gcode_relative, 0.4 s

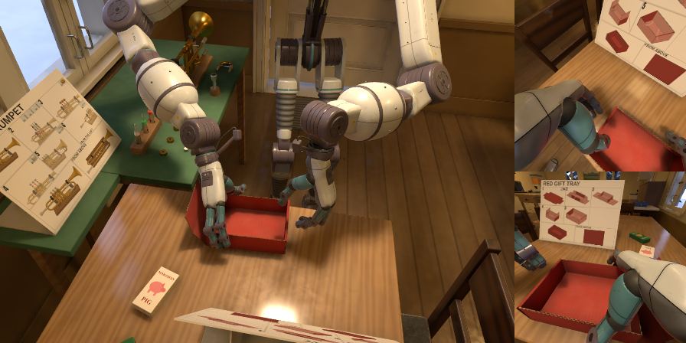R 653 -293 776, 12 48 -87, 97 -25 -1, 119, tips 21 -43 131, 30 159 130, 6 160 132. L 691 -147 844, -9 -56 -83, -57 -65 50, 49, tips 21 -23 153, 30 -93 154, 6 -93 154. Camera 1324 -274 1591, -72 4 -69, 4 100 1

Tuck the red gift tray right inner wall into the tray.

T1 G91 G1 X0.1 Y-0.3 Z0.0
T2 G91 G1 X-0.2 Y-4.0 Z5.1 A4.8 B-4.9 C-14.8 S49.8
